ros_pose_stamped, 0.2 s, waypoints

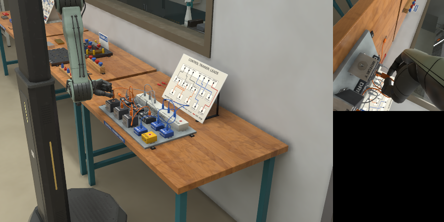R 357 167 113, 81 -49 -33, 51 86 -4, 1, tips 24 41 128, 24 68 132, 8 54 75, -14 52 67. Base. Camera -550 -1844 1078, 48 76 -44, 85 -53 1
pose: {position: {x: 0.3573, y: 0.1675, z: 0.1129}, orientation: {x: 0.203, y: 0.789, z: -0.170, w: 0.554}}
gripper: {position: 0.0006}
thumb: {thumb_x: 0.0240, thumb_y: 0.0411, thumb_z: 0.1284}
index: {index_x: 0.0243, index_y: 0.0678, index_z: 0.1316}
middle: {middle_x: 0.0080, middle_y: 0.0539, middle_z: 0.0750}
ring: {ring_x: -0.0135, ring_y: 0.0522, ring_z: 0.0668}
base: {forward: 0.0000, left: 0.0000, turn_left: 0.000}

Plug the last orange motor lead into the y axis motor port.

pose: {position: {x: 0.3572, y: 0.1675, z: 0.1052}, orientation: {x: 0.202, y: 0.790, z: -0.170, w: 0.554}}
gripper: {position: 0.0000}
thumb: {thumb_x: 0.0250, thumb_y: 0.0501, thumb_z: 0.1239}
index: {index_x: 0.0254, index_y: 0.0608, index_z: 0.1284}
middle: {middle_x: 0.0080, middle_y: 0.0539, middle_z: 0.0749}
ring: {ring_x: -0.0135, ring_y: 0.0523, ring_z: 0.0667}
base: {forward: 0.0002, left: 0.0000, turn_left: 0.000}
